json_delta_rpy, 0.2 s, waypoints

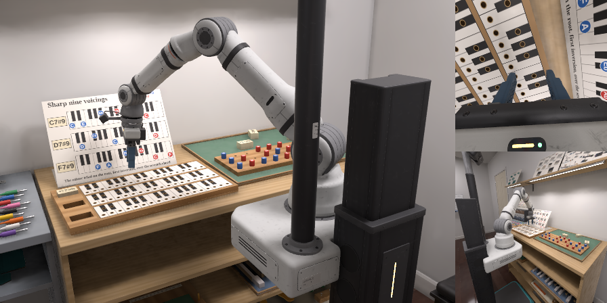R 606 331 82, 2 11 -99, 98 -21 -1, 50. Base. Camera -757 701 586, 83 -45 -33, -48 -88 -2

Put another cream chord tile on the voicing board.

{"arm": {"position": {"x": 5.6, "y": -54.0, "z": 1.0}, "rotation": {"roll": -0.7, "pitch": 0.0, "yaw": -4.5}}, "base": {"forward": 0.0, "left": -0.1, "turn_left": 0.0}}
